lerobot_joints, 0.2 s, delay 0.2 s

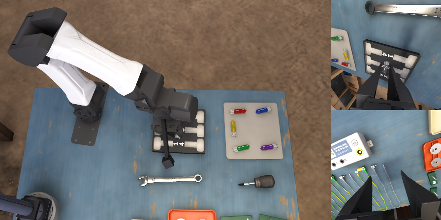R joints 0 26 75 81 90 1, 397 -296 115, -2 0 -100, 1 100 0, 75. L joints 8 -15 137 43 102 101, 319 256 41, 28 17 -95, -96 -5 -29, 21. Camera 346 -56 989, -7 37 -93, 99 16 -1
{"right_j1.pos": 0.5, "right_j2.pos": 25.7, "right_j3.pos": 74.6, "right_j4.pos": 80.9, "right_j5.pos": 89.9, "right_j6.pos": 1.2, "right_grip.pos": 100, "left_j1.pos": 8.1, "left_j2.pos": -15.2, "left_j3.pos": 137.4, "left_j4.pos": 42.9, "left_j5.pos": 102.0, "left_j6.pos": 101.0, "left_grip.pos": 28}

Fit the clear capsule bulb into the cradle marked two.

{"right_j1.pos": 0.5, "right_j2.pos": 25.7, "right_j3.pos": 74.6, "right_j4.pos": 80.9, "right_j5.pos": 89.9, "right_j6.pos": 1.2, "right_grip.pos": 100, "left_j1.pos": 8.1, "left_j2.pos": -13.3, "left_j3.pos": 139.1, "left_j4.pos": 39.8, "left_j5.pos": 102.1, "left_j6.pos": 101.0, "left_grip.pos": 28}
